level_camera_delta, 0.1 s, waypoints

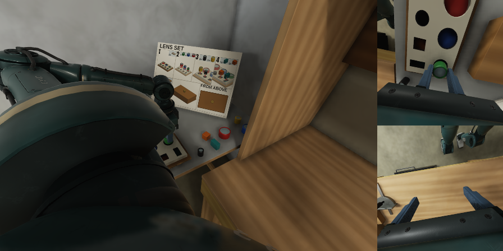R 361 305 -149, 0 100 -1, -54 1 84, 110. L -81 464 439, -1 100 -1, -49 0 87, 34. Base. Head 57 43. Camera 1376, 0 68 73, 100 0 0

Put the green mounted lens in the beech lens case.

R500500500501500500500 L498506500500500500496 B499500500 E496500
